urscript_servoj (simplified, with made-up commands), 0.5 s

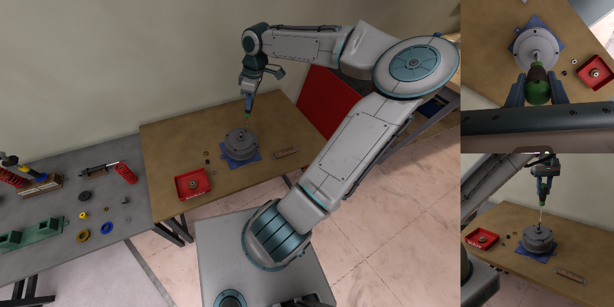R joints 65 45 87 105 -46 77 -23, 511 -56 340, 0 0 -100, -84 54 0, 31. Torso joints 596. Base. Head -12 55. Camera -7 135 796, 55 -12 -82, -22 -98 0
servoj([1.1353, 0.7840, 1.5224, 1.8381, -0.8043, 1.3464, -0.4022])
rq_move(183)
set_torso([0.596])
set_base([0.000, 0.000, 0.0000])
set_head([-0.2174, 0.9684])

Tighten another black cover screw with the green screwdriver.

servoj([1.2659, 1.0110, 1.6661, 1.9840, -1.0277, 1.4273, -1.2787])
rq_move(205)
set_base([0.000, 0.000, -0.0001])
set_head([-0.2163, 0.9684])
